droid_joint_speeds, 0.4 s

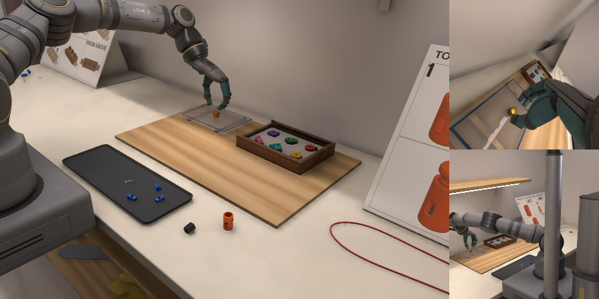R joints -43 71 -62 58 20 73 87, 596 42 816, 0 0 -100, 10 -99 0, 27, tips 13 19 105, 20 59 105, 5 59 105. Torso joints 456. Base. Camera -45 -607 1165, 64 61 -47, 70 -72 1

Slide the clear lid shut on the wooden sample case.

[0.01, 0.05, 0.02, -0.01, 0.01, -0.04, 0.03, 0.67, 0.000, 0.000, 0.000, 0.000, 0.000, 0.000, 0.000, 0.000, 0.000, 0.000, 0.000, 0.000, 0.000]
